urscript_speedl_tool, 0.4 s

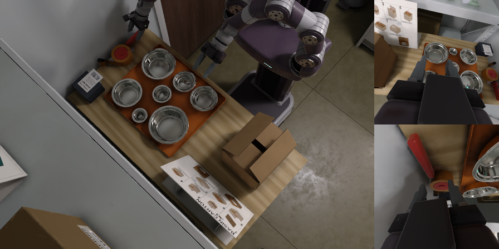R -391 1691 1038, -42 87 -24, 66 11 -74, 56. L -42 1464 704, -59 54 -61, -72 0 70, 50. Base. Camera 2649, -6 95 30, 100 7 0

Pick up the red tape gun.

speedl(in_tool([0.035, -0.041, 0.167, -0.25, 0.17, -0.12]), a=5) # right
rq_move(97) # right
speedl(in_tool([0.000, -0.002, 0.000, 0.00, 0.00, 0.01]), a=5) # left
rq_move(1) # left
set_base([0.000, 0.000, 0.000])
